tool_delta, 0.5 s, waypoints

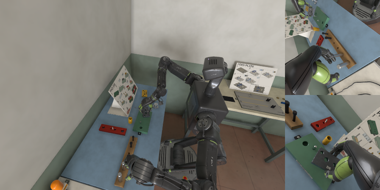R 73 806 722, 0 100 -1, -99 0 -10, 50, tips 15 14 124, 24 79 125, 6 79 125, -10 43 56, -22 42 51. L -25 715 232, -45 87 -19, -17 -29 -94, 36, tips 15 -21 124, 23 -72 125, 6 -72 125, -10 -40 66, -22 -39 60. Base. Camera 1758, 4 66 75, 100 -6 0

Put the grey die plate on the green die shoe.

R524517505499500537486t503531493i499484497m500485496r500499500l501500501 L500500500500500500501t500500500r500500500l500500500 B500500500
